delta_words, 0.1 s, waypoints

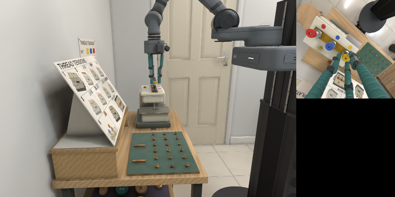R 30 173 977, 0 100 0, 99 0 -14, 32. Base. Camera 413, -1 26 96, 100 2 0

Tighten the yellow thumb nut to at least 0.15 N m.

R right 1 ccw 38
